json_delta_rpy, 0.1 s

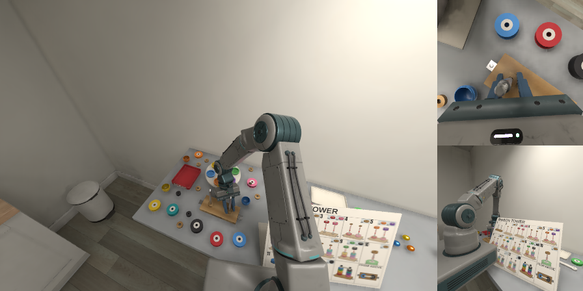R 404 162 40, -42 -20 -89, -43 90 0, 27. Base. Camera 8 162 780, 75 10 -65, 13 -99 0

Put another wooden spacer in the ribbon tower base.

{"arm": {"position": {"x": -0.3, "y": -0.1, "z": -0.4}, "grip": 0.00}}
